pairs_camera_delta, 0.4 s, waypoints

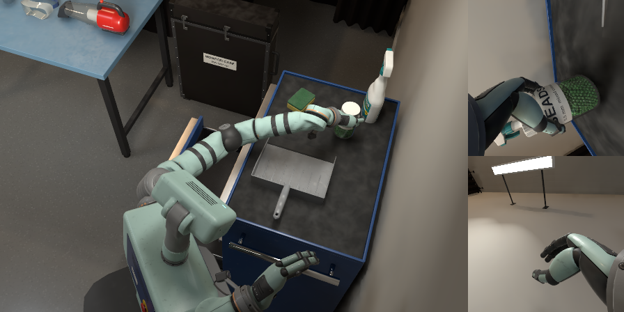R 134 196 848, 88 -23 42, 21 -61 -77, 27, tips 13 19 104, 18 59 105, 4 59 105. L 391 -136 1586, 27 -32 91, -94 -27 18, 62, tips 13 -3 105, 17 -79 106, 3 -77 105. Camera 2280, 1 -57 -82

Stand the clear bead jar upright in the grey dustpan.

R: position x=-55 y=+14 z=+11 rotation rx=-13.4 ry=-6.3 rz=-2.8 grip=+1 thumb thumb_x=+0 thumb_y=+0 thumb_z=+0 index index_x=+0 index_y=+0 index_z=+0 middle middle_x=+0 middle_y=+0 middle_z=+0 | L: position x=-31 y=+5 z=-46 rotation rx=+0.0 ry=+3.0 rz=+4.4 grip=-15 thumb thumb_x=+2 thumb_y=-33 thumb_z=-4 index index_x=+0 index_y=+25 index_z=-1 middle middle_x=+1 middle_y=+9 middle_z=-1
